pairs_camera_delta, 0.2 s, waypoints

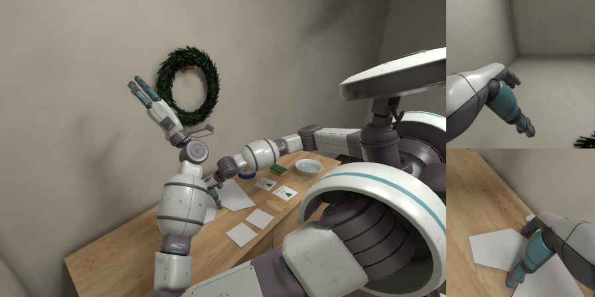R -81 285 1198, 6 89 44, -93 -10 34, 119, tips 22 -13 152, 30 129 154, 6 130 155. L -244 -182 784, -53 -65 55, 40 38 83, 116, tips 22 10 153, 30 -126 155, 6 -127 155. Camera 805, -7 -89 -44

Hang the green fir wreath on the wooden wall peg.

R: position x=+0 y=+0 z=+0 grip=-9 thumb thumb_x=+0 thumb_y=+8 thumb_z=+1 index index_x=+0 index_y=-4 index_z=+1 middle middle_x=+0 middle_y=-4 middle_z=+0 | L: position x=+0 y=+0 z=+0 grip=+1 thumb thumb_x=+0 thumb_y=+0 thumb_z=+0 index index_x=+0 index_y=+0 index_z=+0 middle middle_x=+0 middle_y=+1 middle_z=+0
